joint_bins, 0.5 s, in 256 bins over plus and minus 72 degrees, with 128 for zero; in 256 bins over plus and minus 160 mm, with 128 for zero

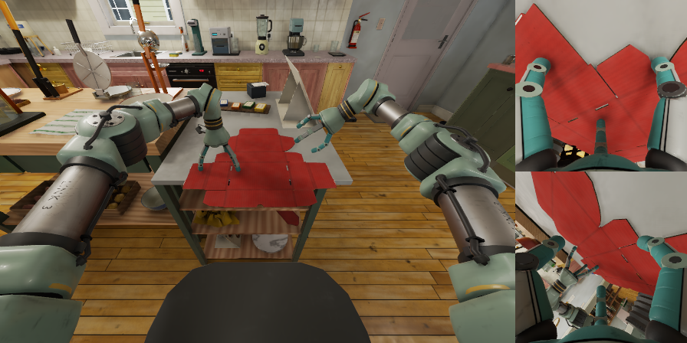R joints 90 29 -77 42 -89 96 -34, 687 -181 933, 14 68 -72, -93 -15 -32, 114, tips 0 -65 146, 56 33 146, -56 33 146. L joints 97 15 -102 49 -108 106 -4, 640 141 855, -5 -4 -100, 100 -7 -4, 142, tips 0 84 146, 72 -43 145, -71 -41 147. Torso joints 242. Base. Head 0 42. Camera 109 -1 1284, 74 0 -67, 0 -100 0

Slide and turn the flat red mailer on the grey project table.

129 127 127 125 128 130 125 206 128 128 128 128 128 128 128 128 128 132 129 128 133 128 130 131 246 128 127 128 127 130 129 128 128 128 128 128 128 128 128 128
